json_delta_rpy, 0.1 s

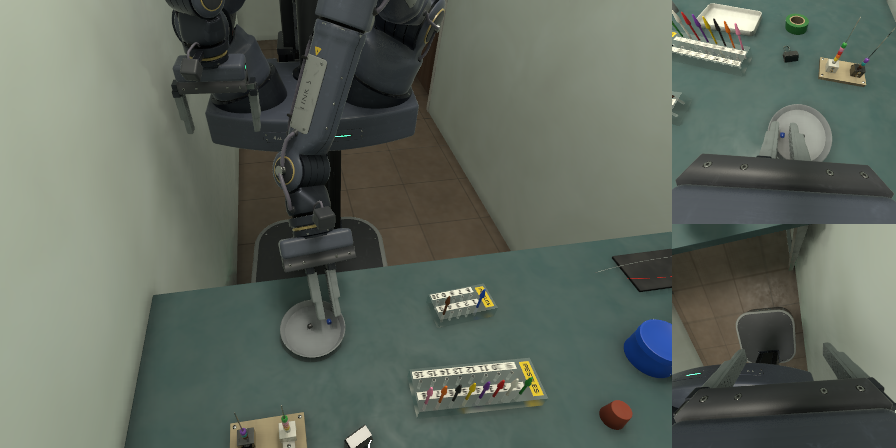R 260 -165 187, 0 0 -100, 0 -100 0, 110. L 571 7 39, 68 14 -72, 19 -98 0, 14. Camera 936 -3 599, -70 5 -71, 7 100 0

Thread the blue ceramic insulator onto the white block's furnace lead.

{"left": {"position": {"x": 0.0, "y": 0.0, "z": -2.0}}}
